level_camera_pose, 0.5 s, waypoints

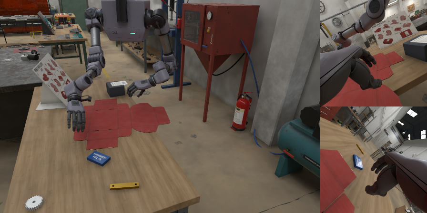R -378 576 893, 0 88 -47, 49 -41 -77, 48, tips 15 15 124, 23 78 126, 5 79 125, -14 78 122, -35 79 109. L -160 577 1308, -46 88 13, 87 41 28, 49, tips 15 -15 124, 23 -78 125, 5 -79 125, -14 -79 122, -35 -79 109. Base. Camera 1447, 1 45 89, 100 -1 0
R406644473500588453549459423048t500500500i500500500m500500500r500500500l500500500 L460644577454588513587541528049t500500500i500500500m500500500r500500500l500500500 B500500500

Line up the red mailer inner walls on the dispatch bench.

R405644473500588453549459423049 L460644577454588512587542528050 B517378636
